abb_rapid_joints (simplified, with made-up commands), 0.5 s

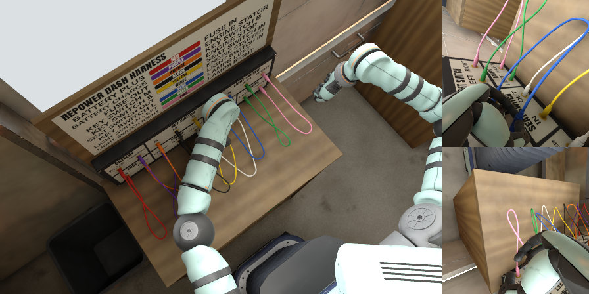R joints 45 74 -14 105 119 -105 -53, 520 -364 164, 57 -31 -76, -22 84 -50, 10, tips 14 23 90, 15 56 92, 6 36 62. L joints 97 13 -66 49 93 -75 -18, 647 -77 118, 40 33 -86, -13 94 30, 1, tips 16 -29 90, 16 -47 92, 6 -38 53. Torso joints 207. Base. Camera 302 155 1075, 25 -18 -95, -59 -81 0
T_ROB_R: MoveAbsJ [44.8,74.0,-14.2,105.1,119.3,-105.4,-53.4], v10, fine, tool0;
T_ROB_R: g_MoveTo 10.5;
T_ROB_R: Set_thumb [14.2,22.9,90.1];
T_ROB_R: Set_index [14.6,55.8,91.7];
T_ROB_R: Set_middle [5.5,36.1,61.7];
T_ROB_L: MoveAbsJ [96.8,13.2,-65.8,48.5,93.5,-74.8,-17.6], v10, fine, tool0;
T_ROB_L: g_MoveTo 0.7;
T_ROB_L: Set_thumb [15.8,-28.9,90.0];
T_ROB_L: Set_index [15.8,-46.8,92.1];
T_ROB_L: Set_middle [5.6,-37.6,52.7];
Set_torso [206.8];
Set_base [0.0,0.0,0.0];

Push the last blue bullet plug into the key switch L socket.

T_ROB_R: MoveAbsJ [45.1,73.9,-14.5,104.9,119.2,-105.5,-53.3], v10, fine, tool0;
T_ROB_R: g_MoveTo 10.6;
T_ROB_R: Set_thumb [15.0,22.9,90.0];
T_ROB_R: Set_index [14.7,55.7,91.8];
T_ROB_R: Set_middle [5.6,36.1,61.9];
T_ROB_L: MoveAbsJ [96.9,12.6,-65.2,46.2,93.7,-74.5,-19.6], v20, fine, tool0;
T_ROB_L: g_MoveTo 0.0;
T_ROB_L: Set_thumb [18.6,-44.8,81.0];
T_ROB_L: Set_index [19.4,-30.8,80.1];
T_ROB_L: Set_middle [5.6,-38.1,52.1];
Set_base [0.1,0.1,0.0];
